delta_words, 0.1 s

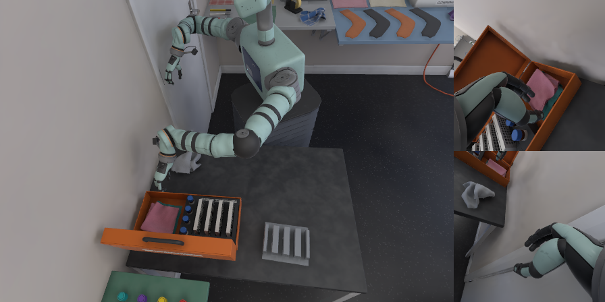R -309 789 1019, 0 100 0, -67 0 -74, 36, tips 13 15 104, 18 64 105, 4 64 105. L -310 875 500, 0 100 1, 39 -1 92, 28, tips 13 -19 104, 18 -60 105, 3 -60 106. Base. Camera 1010, -6 80 59, 100 8 0

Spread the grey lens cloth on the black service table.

R right 0 tipaway 0 close 1t500500500i500500500m500500500 L right 11 up 2 away 36 cw 4 open 3t500502500i500499500m500499500 B500500500
